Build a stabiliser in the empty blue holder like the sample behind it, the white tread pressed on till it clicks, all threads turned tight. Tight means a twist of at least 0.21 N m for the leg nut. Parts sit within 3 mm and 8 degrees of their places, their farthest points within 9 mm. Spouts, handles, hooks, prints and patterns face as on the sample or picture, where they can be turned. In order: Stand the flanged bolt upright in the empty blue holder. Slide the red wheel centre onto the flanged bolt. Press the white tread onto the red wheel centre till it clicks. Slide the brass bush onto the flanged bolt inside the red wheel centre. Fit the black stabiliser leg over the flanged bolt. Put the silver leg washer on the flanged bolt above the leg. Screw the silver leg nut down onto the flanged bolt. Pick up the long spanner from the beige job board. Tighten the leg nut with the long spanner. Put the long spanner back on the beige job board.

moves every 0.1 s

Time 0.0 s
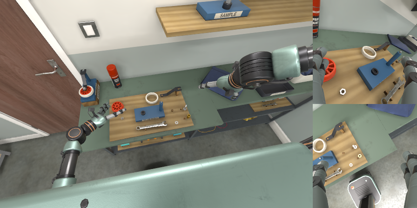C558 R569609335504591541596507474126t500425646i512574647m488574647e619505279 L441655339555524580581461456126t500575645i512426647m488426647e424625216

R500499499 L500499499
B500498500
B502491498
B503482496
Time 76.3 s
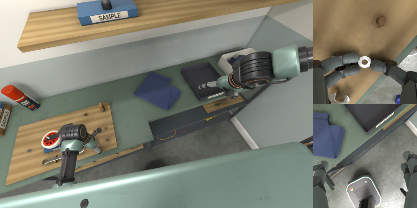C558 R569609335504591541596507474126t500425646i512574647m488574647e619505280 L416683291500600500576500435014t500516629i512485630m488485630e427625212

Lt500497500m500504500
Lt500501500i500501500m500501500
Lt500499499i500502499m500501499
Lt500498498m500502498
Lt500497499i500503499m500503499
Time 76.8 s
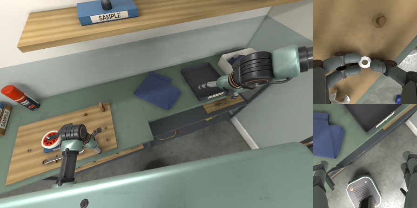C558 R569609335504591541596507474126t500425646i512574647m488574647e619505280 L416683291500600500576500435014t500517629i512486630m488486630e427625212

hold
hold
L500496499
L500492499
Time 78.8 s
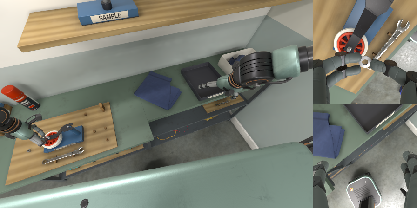C558 R569609335504591541596507474126t500425646i512574647m488574647e619505280 L366647291500600500577500436013t500517630i512487631m488487630e371580212

L473515518
L485514512500500501500
L494508505
hold
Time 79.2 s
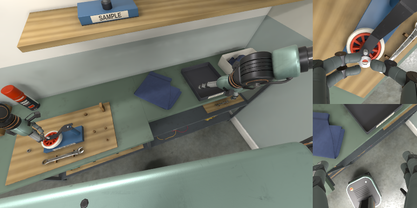C558 R569609335504591541596507474126t500425646i512574647m488574647e620505279 L357653297501600500577500436013t500517630i512487631m488487630e377592219

hold
hold
hold
hold
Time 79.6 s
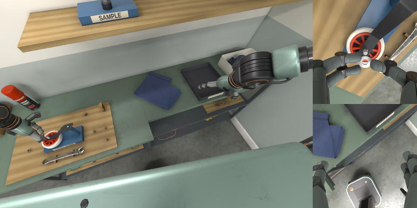C558 R569609335504591541596507474126t500425646i512574647m488574647e619505280 L357653297500600500577500436013t500517630i512487631m488487630e377592220

hold
L501499499t500496497m500502499
hold
L501499499
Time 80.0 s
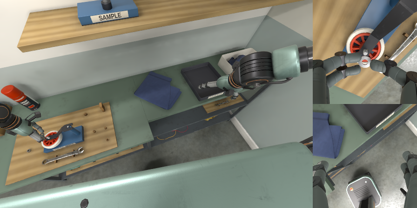C558 R569609335504591541596507474126t500425646i512574647m488574647e619505279 L357653297500600500577500436013t500517629i512487631m488486631e377592219

hold
hold
L501503499
L501511499
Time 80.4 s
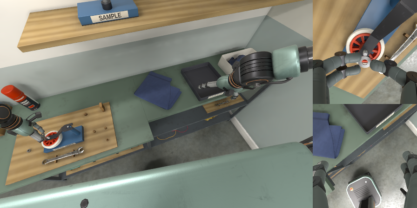C558 R569609335504591541596507474126t500425646i512574647m488574647e619505279 L358654297500600500577500436013t500517629i512486631m488486631e377593220

L501516499
L501517499
L500514499
L500511499
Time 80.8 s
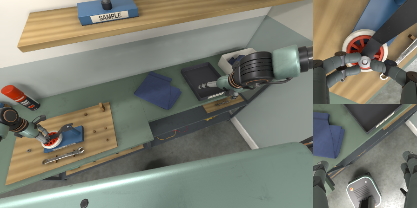C558 R569609335504591541596507474126t500425646i512574647m488574647e619505279 L358661297500600500577500436013t500517629i512486631m488486631e380597221

L500508499
L501507499
L501505499
L500502499
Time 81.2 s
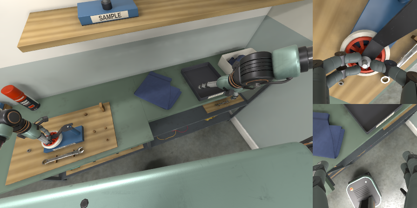C558 R569609335504591541596507474126t500425646i512574647m488574647e619505279 L358664297500600500577500436013t500517629i512486631m488486631e382599221

hold
hold
Lt500497499i500503498
Lt500499499i500501499m500501499
Lt500501500i500499500m500499500
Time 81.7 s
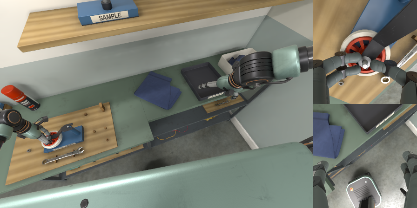C558 R569609335504591541596507474126t500425646i512574647m488574647e619505279 L358664297500600500577500436013t500517629i512486631m488486631e382599221

Lt500502500i500498500m500498500
Lt500503500i500497500m500497500
Li500495500m500496500
hold
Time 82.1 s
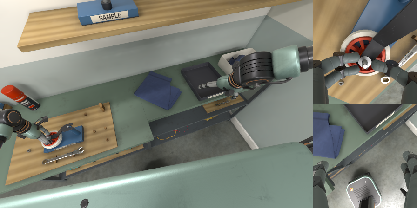C558 R569609335504591541596507474126t500425646i512574647m488574647e619505279 L358664297500600500577500436019t500519629i512484631m488484631e382599221

Li500498500
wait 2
L501498499m500499500
L501490499
L498483498500499500500
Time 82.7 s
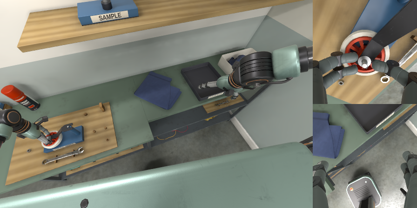C558 R569609335504591541596507474126t500425646i512574647m488574647e619505279 L358664297500600500577500436022t500520629i512481631m488481631e381598221

L488482495500494500500
L478487491500488500500
L465494486500480500500
L455500482500473500500
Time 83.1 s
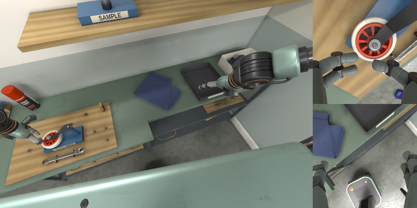C558 R569609335504591541596507474126t500425646i512574647m488574647e619505279 L348658294500600500587500451022t500520629i512481631m488481631e376591219

L451507481500470500500
L451512481500468500500
L458519484500470500500
L468524488500475501500
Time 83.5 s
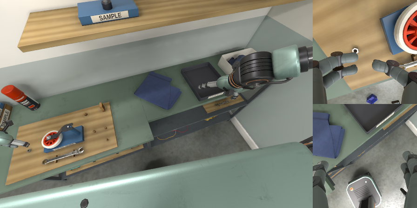C558 R569609335504591541596507474126t500425646i512574647m488574647e620505280 L328663286501600500600499494022t500520629i512481631m488481631e375589224

L483523493500484501500
L493519496500492501500
L499510498
hold
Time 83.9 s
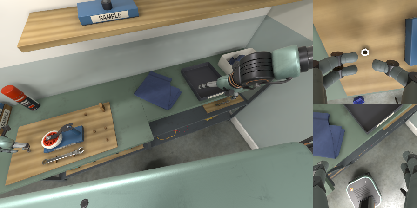C558 R569609335504591541596507474126t500425646i512574647m488574647e620505279 L323671284500600500600500510022t500520629i512481631m488481631e377592229

L501499499
hold
L501501500
L502509500
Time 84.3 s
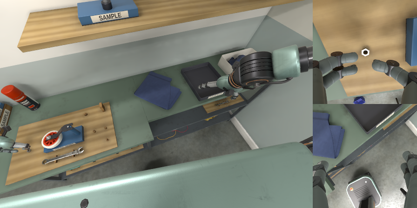C558 R569609335504591541596507474126t500425646i512574647m488574647e619505280 L323672284500600500600500509022t500520629i512481631m488481631e377593229

L502517499
L501520498
L501517499
L501512499
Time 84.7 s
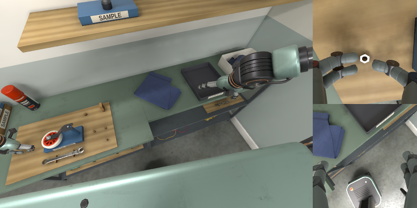C558 R569609335504591541596507474126t500425646i512574647m488574647e619505279 L324680284500600500600500509022t500520629i512481631m488481631e380595234

L501508499
hold
hold
hold
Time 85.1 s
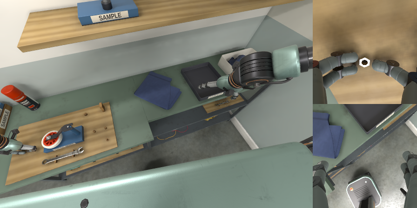C558 R569609335504591541596507474126t500425646i512574647m488574647e620505279 L324682284500600500600500509022t500520629i512481631m488481631e381596235

L501499499500499500500
Lt500496501i500505500m500504500
Lt500495501m500505500
Lt500495500i500505500m500505500
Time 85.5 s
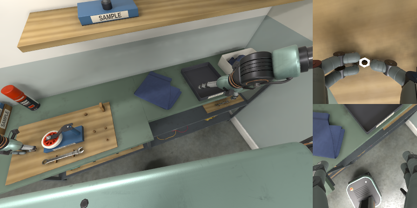C558 R569609335504591541596507474126t500425646i512574647m488574647e620505279 L324682284500600500599500510014t500516630i512485631m488484631e381596235

Lt500496500i500505500m500505500
Li500505500m500505500
Lt500497500i500505500m500505500
Lt500499500i500506500m500505500
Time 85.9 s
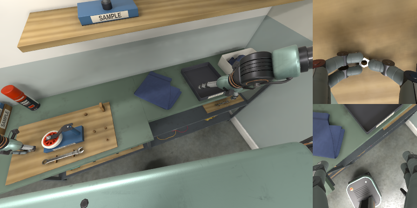C558 R569609335504591541596507474126t500425646i512574647m488574647e619505279 L324682284500600500599500510008t500514630i512489631m488489631e381596235

Lt500501499i500500499m500506499
L500499499m500506499
Lt500497498i500502498m500502498
Li500504499
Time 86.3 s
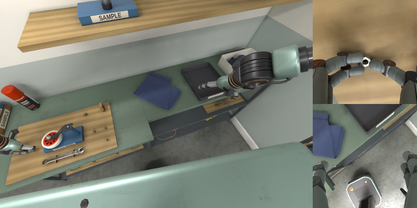C558 R569609335504591541596507474126t500425646i512574647m488574647e619505279 L324682284500600500599500510007t500515630i512490631m488492631e381596236

Lt500496499m500499499
Lt500497499
hold
Lm500501499
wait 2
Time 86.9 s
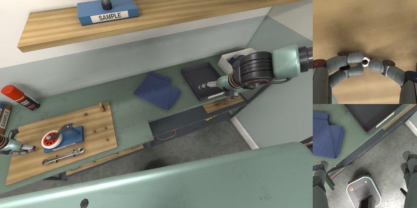C558 R569609335504591541596507474126t500425646i512574647m488574647e619505279 L323682284500600500599500510007t500514630i512490632m488491631e381596236

L501496499
L501492499
L500488499
L502484499
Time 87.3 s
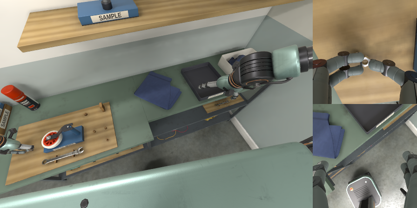C558 R569609335504591541596507474126t500425646i512574647m488574647e620505279 L324679284500600500599500510007t500514630i512490632m488491631e380595233

L508475502501499500500
L515466505
L527462509500498500500
L537462512500497500500t500497498m500502499
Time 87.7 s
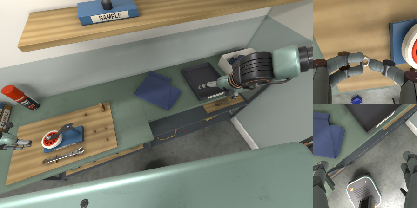C558 R569609335504591541596507474126t500425646i512574647m488574647e620505280 L330667286499600500599501512007t500514630i512490632m488491631e376591223

L544465514500497499500
L547467516500497499500t500496498i500504498
L544474516500497499500
L540480515
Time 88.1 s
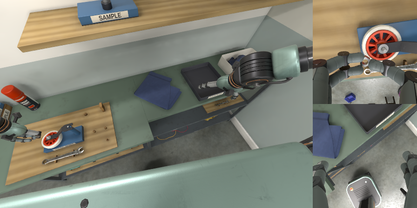C558 R569609335504591541596507474126t500425646i512574647m488574647e619505280 L348654293499600500599501516007t500514630i512490632m488491631e374588218

L531489512500499499500
L520498507t500497498
L510501502
L503500500
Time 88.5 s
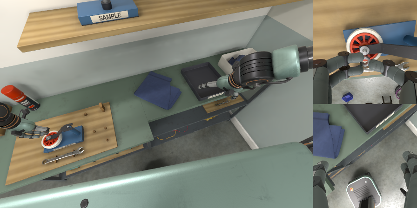C558 R569609335504591541596507474126t500425646i512574647m488574647e619505279 L358651297500600500599500517007t500514630i512490632m488491631e376591219

hold
hold
L501506499
L501514499
L500517498
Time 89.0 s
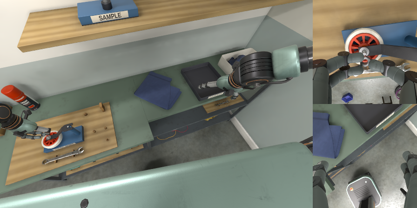C558 R569609335504591541596507474126t500425646i512574647m488574647e619505280 L358655297500600500599500517007t500514630i512490632m488491631e378594220

L500516498
L500511498
L500507499
L500505499
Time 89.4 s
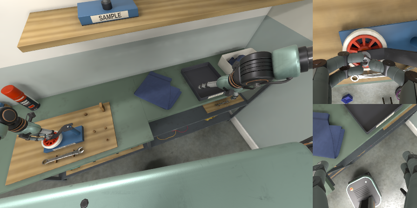C558 R569609335504591541596507474126t500425646i512574647m488574647e619505279 L358660297500600500599500517007t500514630i512490632m488491631e380597220

L500505499
hold
hold
hold
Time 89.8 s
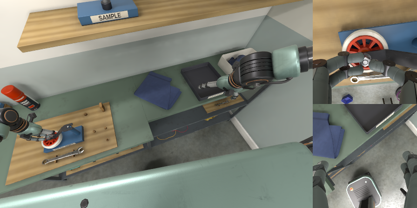C558 R569609335504591541596507474126t500425646i512574647m488574647e619505280 L357661297500600500599500517007t500515630i512491631m488491630e380597221

L501500499500514500500t500495498m500503499
L501501499500530500500t500493497i500506497m500504498
L500501499500544500500t500492496i500507496m500505497
L500501499500554500500
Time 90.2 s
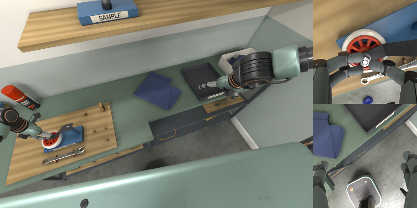C558 R569609335504591541596507474126t500425646i512574647m488574647e619505280 L357661297500600500598500478007t500514630i512491631m488491630e381597221

L500501499500558500500
L500501499500560500500
L500501499500559501500
L500501499500561501500
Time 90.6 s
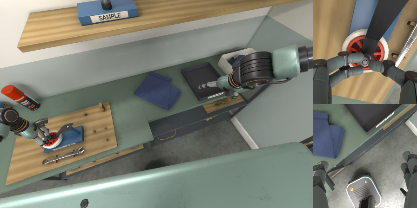C558 R569609335504591541596507474126t500425646i512574647m488574647e619505280 L357662297500600500548500412007t500514630i512491631m488491630e381598221

L500501499500560500500
L500501499500559500500
L500501499500558500500
L500501499499559500500
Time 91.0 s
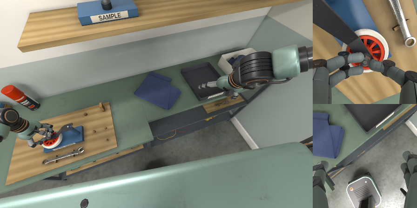C558 R569609335504591541596507474126t500425646i512574647m488574647e619505280 L357662297500600500464500407007t500514630i512491631m488491630e380597221

L500501499500560501500
L500501499500560501500
L500501499500560500500
L500501499500560500500
